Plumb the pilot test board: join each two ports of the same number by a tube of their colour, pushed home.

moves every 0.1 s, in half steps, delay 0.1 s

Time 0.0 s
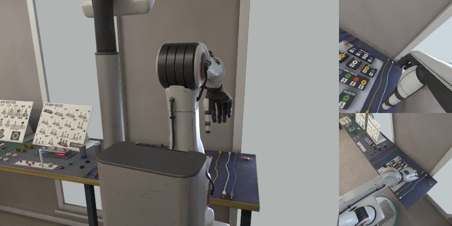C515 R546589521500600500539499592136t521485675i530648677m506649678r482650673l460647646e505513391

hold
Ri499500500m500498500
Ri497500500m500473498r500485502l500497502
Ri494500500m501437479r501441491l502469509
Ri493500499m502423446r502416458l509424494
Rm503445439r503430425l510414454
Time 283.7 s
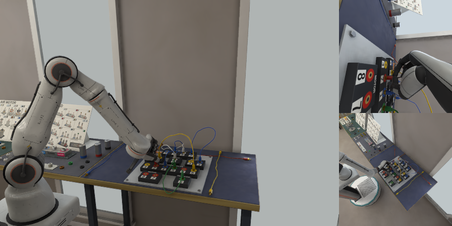C515 R479643545557566549446486583000t525557654i528574656m509562602r486557591l470556582e405521462

R498528499t506532479m500500495r500500496l501501497
Rr500500496l501501497
Rm500500496r500501496l500501497
Rm500500496r500501496l500501497
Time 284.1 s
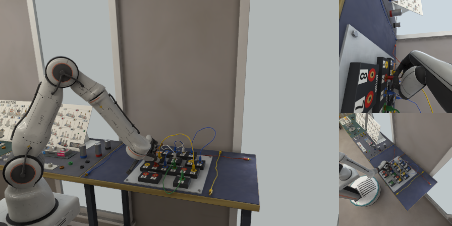C515 R479643545557566549446486583000t524558653i527574656m509561597r486557587l470557578e406521462

Rm500500496r499501496l500501497
Rt506530480i507469477m500500497
R498518500t505521487i505479485m500500501r500500501l501499501
R498508500t502502497i501499496m500500503r500497504l500500504
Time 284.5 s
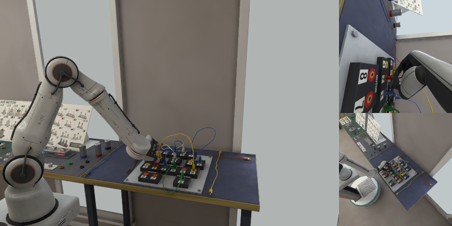C515 R479643545557566549446486583000t524558653i527574656m509562592r486558582l470558574e406521462

R500502500t501488501i498513500m500500510r500499509l500498505
R498494499t501485501i498516501m500500509
R488474495502502500500t501484503i497516502l500499502
R479456489502508501500i499506501m500500503r500500503l500500502
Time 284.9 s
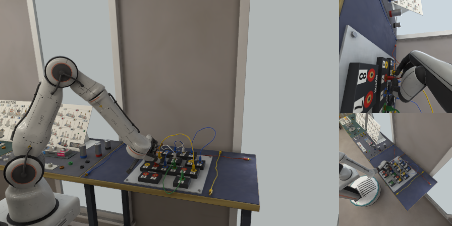C515 R479643545557567548446486583007t524546654i525588656m509561602r486557591l469556580e405521462

R473436492505520505500t500498500i500500501m500500503l500500502
R476424502506530507500t500502500i500498500r500500502l501500502
R478422511508534508500l501500502
R481430517509536510500l501500502
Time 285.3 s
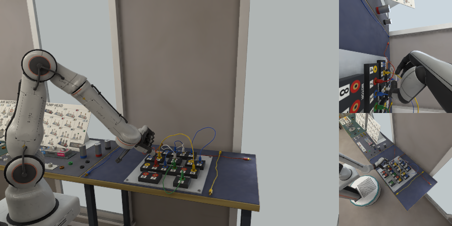C515 R474629544562567541461481590012t525542655i524591657m509561605r486557594l469556582e390515457

R479442523509536512500
R475452533510534514500l500499502
R465470543510532518500
R457486553509530520500
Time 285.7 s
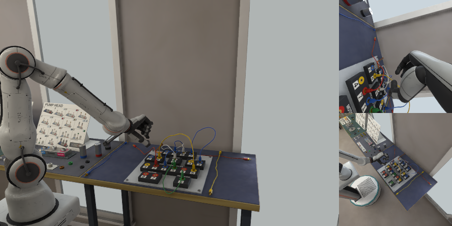C515 R470617549564572529489472595011t525543655i525590657m509561605r486557594l470556584e375512450

R455506560507526523500
R457520563506522525500
R462530566506520527500
R469530569506520527500
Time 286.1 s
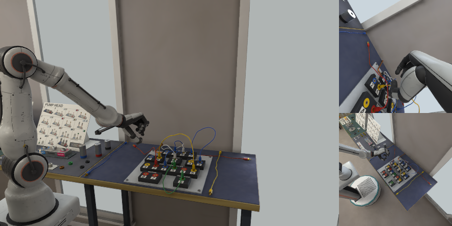C515 R460620562554582521514467594011t525543655i525590657m509561605r486557594l469555585e374512452

R475532570506520527500
R479532569506522527500
R483530568508522527500
R485528567509524529500
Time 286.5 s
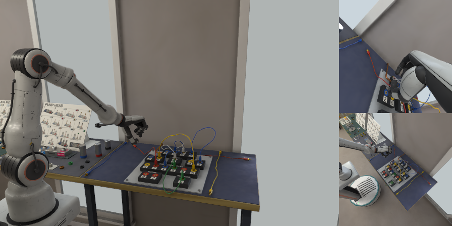C515 R454628577538591517535469588011t525543655i525590657m509561605r486557594l469555585e380514463

R487528569511524528500
R489528568511524528500
R489528568511524528500
R491526568511524528500
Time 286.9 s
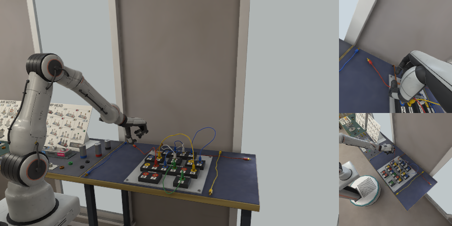C515 R450635592520596518557474578011t525543655i525590657m509561605r486557594l469555585e385519476

R491524566511522528500
R490520562511522528500
R489520560511522528500
R490522562511520528500
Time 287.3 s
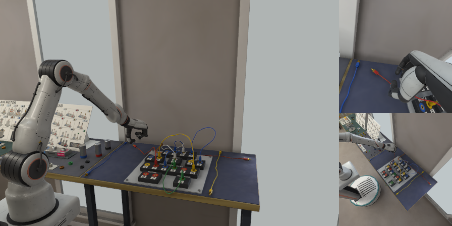C515 R446641606502597523574483566011t525543655i525590657m509561605r486557594l469555585e389525488

R491526556510518526500
R492530543509514520500
R496526526505510513500
R500512510
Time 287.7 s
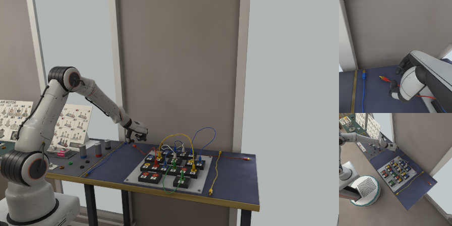C515 R443648618488595529583494556011t525543655i525590657m509561605r486557594l469555585e392532498

R502498501502502501500
hold
hold
hold
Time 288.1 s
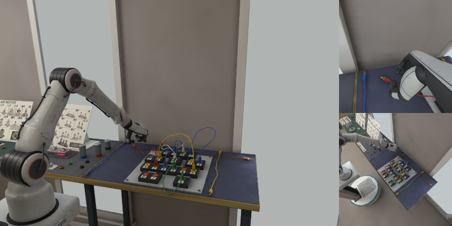C515 R443649619486594530584495555011t525543655i525590657m509561605r486557594l469555585e393533499

hold
hold
R501498496
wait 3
R495508505
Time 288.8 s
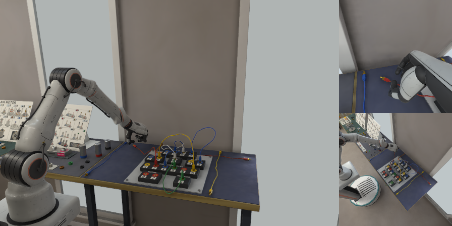C515 R443649618486594530584495555011t525543655i525590657m509561605r486557594l469555585e393533499

R489520515500498500500
R484530520
R486530520
R488528517
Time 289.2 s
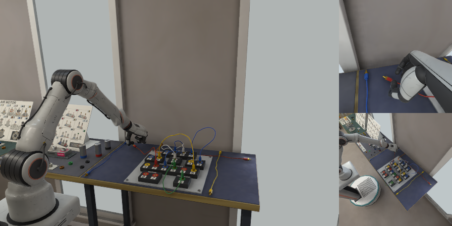C515 R441653621486594530583495555011t525543655i525590657m509561605r486557594l469555585e393536502

R493526512
R495520505
R497514503
R498506500500498500500
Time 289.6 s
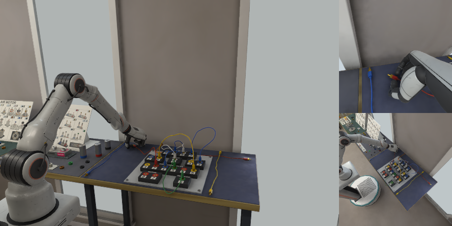C515 R439659624486594530583495555011t525543655i525590657m509561605r486557594l469555585e393539506

hold
R500502500500500500500
hold
hold
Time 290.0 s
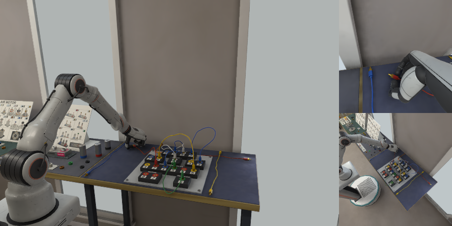C515 R439660625486594530583495556011t524544654i525590657m509561605r486557594l469555585e393540507

R498500500t500502500i500497500
R499500502t500504500i501495500
R499500502i501495500
Ri501495500
Rt500502501i500495500
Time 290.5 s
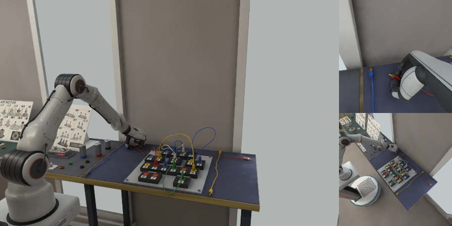C515 R439660625486594530583495556006t524547654i525586657m509561605r486557594l469555585e393540507

R500502498t500503500i500495500
Rt500503500i500495500
Rt500504500i501495500
Rt500504500i500500499
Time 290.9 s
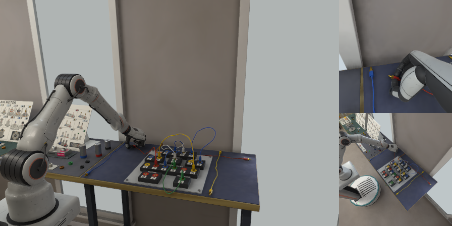C515 R439660625486594530583495556001t525549654i526580657m509561605r486557594l469555585e393540507

Rt500499500i500499499
Rt500503498i501495497m499501499r500501498l501500499
Ri501495498m500500498l501501498
Rm500500497r500501497l501501497
hold
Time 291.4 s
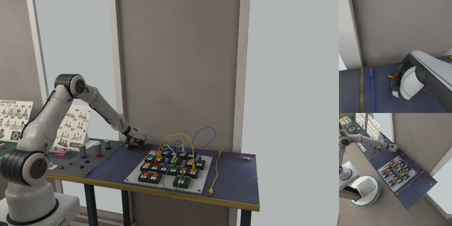C515 R439660625486594530583495556000t525549654i526579656m509562603r486558592l470556583e393540507

Ri500497499
Rm500500499
R501498498
R504486491500498498500r500500499
R506470482499496494500t500504499l500500499
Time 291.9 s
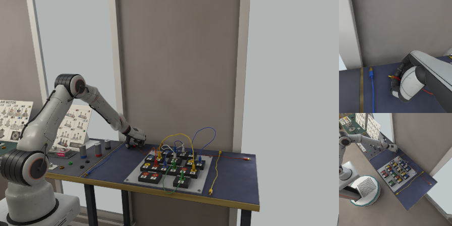C515 R439660625486594530583495556000t525549654i526579656m509562602r486558591l470556582e393540507

R508454465497492486500i500497499m500500499
R511448450494486477500t501504499i501496499m500500498r500500498l500500498
R511454444494482473500t501505499i501495498m500500496r499501497l500500497
R511462444494482473500t500506498i501494497m500500496r499501496l500501497
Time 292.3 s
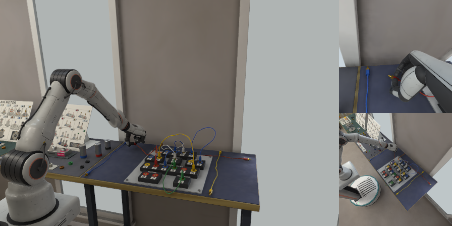C515 R441652618494596527578488561000t525550654i526578657m509562601r486558590l470556581e391533500

R512468440493480471500t500507497i501493497m500501496l500501497
R514468437493480469500t500508497r500501498
R514468437493478469500i502492496
R516466439493478469500t501509496
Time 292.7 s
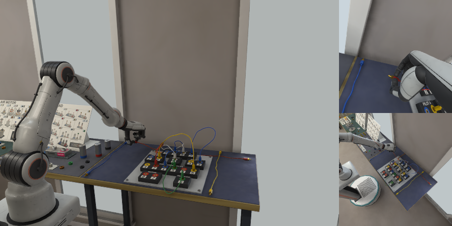C515 R445644606512597523565475572000t525550654i526577657m509563596r486558586l469558577e388526490

R518466438493478471500t501509496i502491495
R520466436493476471500t501510496i501490495r500500499
R520464436493474471500t501510495i501490494m500500499
R520464438496474472500
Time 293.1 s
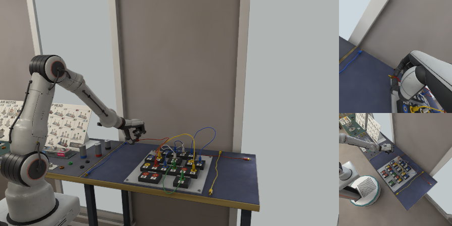C515 R449636593531593522544465583000t525551655i527578657m509563595r486559585l469557577e385519478

R522462435496474472500t501512495i502489494m500500498r500501498l501500499
R521462433496474472500
R523462431496474472500t502513494i503488493l501501498
R525464430494472475500
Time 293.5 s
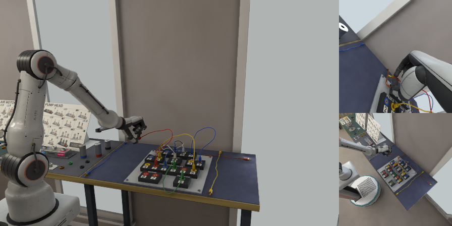C515 R454627579545585527518461590000t525551655i526578657m510563594r486559583l469557576e382515466

R526466428494472475500t502514493i503486492m500501498r499501498
R527466422494472475500
R528470417494470477500
R529474415494470477500t501515492i500485491m500500499r500501499l500500499
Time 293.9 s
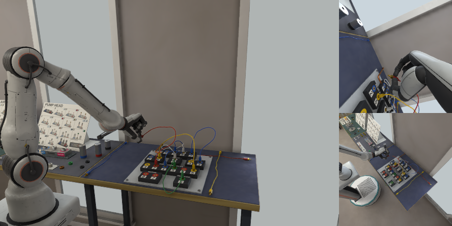C515 R459619564555576535491463593000t525551655i529577658m509564592r485560582l470558574e377513454

R531480413493472477500
R531486413493472477500t502516491i502484490m500500498r500501498l500501499
R531496415490472476500
R532508418490474474500
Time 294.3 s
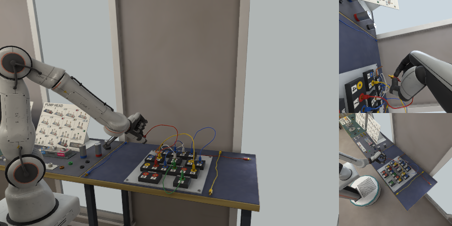C515 R465614546559567546464471589000t525551655i526577657m510564591r486561581l469559573e374512449

R532522427491478471500
R533532433493480469500
R532544445494482466500
R532556453496482464500
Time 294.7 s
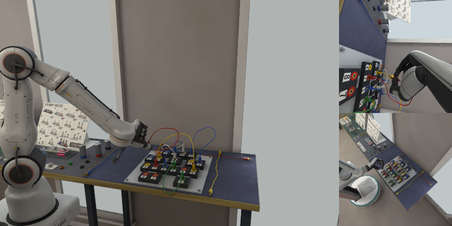C515 R471618530563556553444486581000t525551655i526577657m510564589r486561580l469559573e379512449

R533570464498486466500
R532578472499488469500
R523572482499492478500i503485491r500500499l500500499
R515558492499496488500t502514493i503486492m500501499
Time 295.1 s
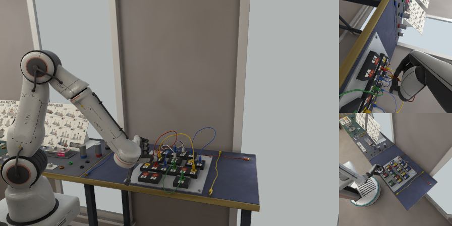C515 R478631522568540561433502574000t525551655i526577657m510564589r486561580l469559573e398517451

R506532499i503487493
Ri503486492
Rt501513494i501487493l501500500
R498498500t501508495i499492495r500501499
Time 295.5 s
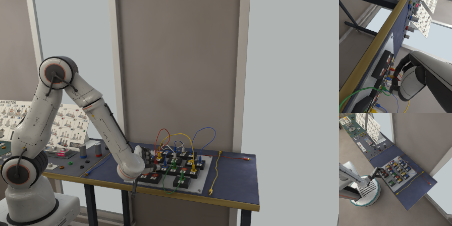C515 R480640521569536563431506572000t525551655i528577658m510565589r486561579l468559572e408521451

Rt501508496i499493496
hold
hold
hold
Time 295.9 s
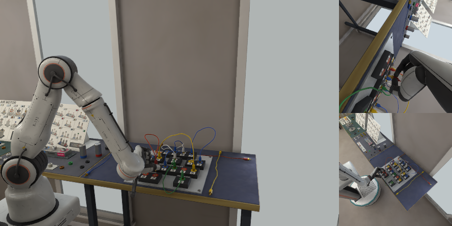C515 R480640521569537562431506573000t525551655i526577657m510565589r486562579l469560572e408520452

hold
R499500502
hold
hold
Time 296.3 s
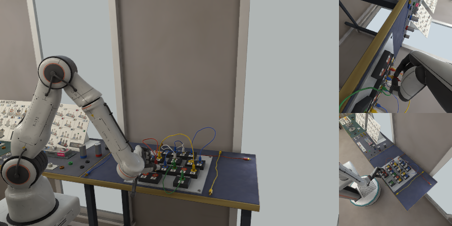C515 R480640521569537562431506573000t525551655i526577657m510565589r486562579l469560572e408520452

hold
hold
hold
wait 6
R496510499499500496500
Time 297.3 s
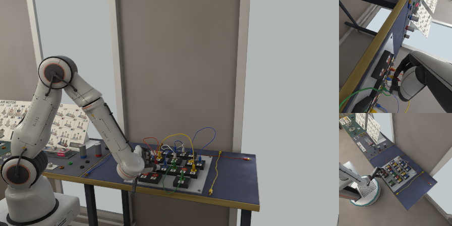C515 R480640521569537562431506573000t525551655i526577657m510565589r486562579l469560572e408520452

R494520499499500494500
R496522499
R498516499
R497512497
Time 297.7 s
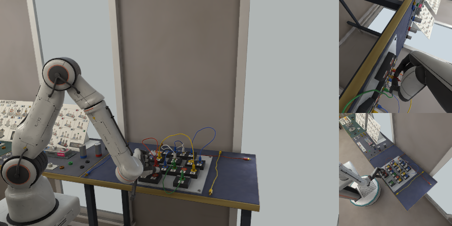C515 R479643521570535562432508573000t525551655i526577657m510565589r486562579l469560572e410522452

R500510498
R500508498
hold
R498504499
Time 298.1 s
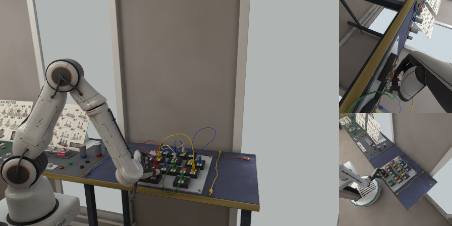C515 R479645521570535562432508572000t525551655i526577657m510565589r486562579l469560572e413523452

Rt502511495i502491495
Rt502512494i502489494
Rt503514493i503487493
Rt503519490i503483490m500499501r500499501l501500501
R500504500t505528483i506474482m500499502
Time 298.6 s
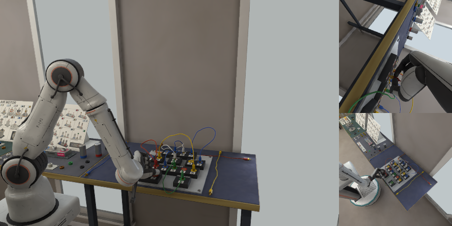C515 R479646521570535562432508572000t524551655i527578658m510565589r486562579l469560572e413523452

R500508498t506533479i505468476m500499501
R497510497t507534478i504466474
R497512497i507467475r499501499
R498514499m500501499
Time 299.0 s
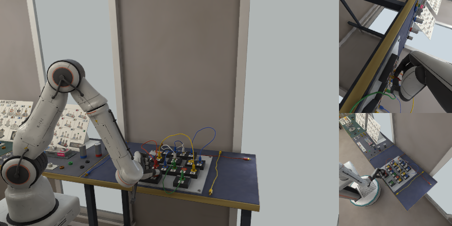C515 R479646521570535562432508573000t522552654i526578658m510563590r486561580l469559573e413523452

R500514498l500500499
R500512498
R498512499
hold
